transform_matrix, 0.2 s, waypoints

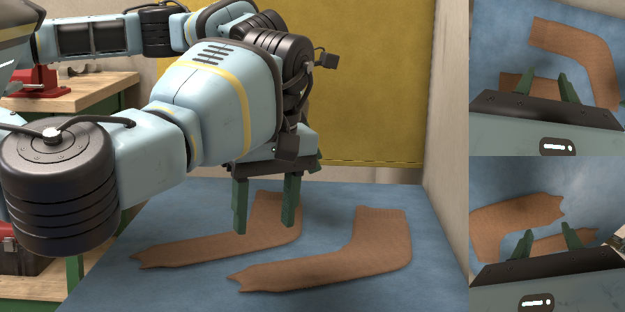R 550 -182 81, -5 13 -99, -94 -34 0, 57. L 645 21 106, 42 -2 -91, -19 -98 -6, 47. Base. Camera 479 -968 370, 4 97 -25, 100 -4 0
right matrix: 0.337 -0.940 -0.047 0.550 -0.932 -0.341 0.127 -0.182 -0.135 0.000 -0.991 0.081; gripper: 0.057
left matrix: 0.890 -0.187 0.417 0.645 -0.197 -0.980 -0.019 0.021 0.412 -0.065 -0.909 0.106; gripper: 0.047
base: 0.000 0.000 0.000

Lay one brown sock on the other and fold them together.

right matrix: 0.337 -0.940 -0.047 0.550 -0.931 -0.341 0.129 -0.182 -0.137 0.000 -0.991 0.081; gripper: 0.047
left matrix: 0.856 -0.218 0.469 0.694 -0.207 -0.975 -0.076 0.021 0.474 -0.032 -0.880 0.097; gripper: 0.042
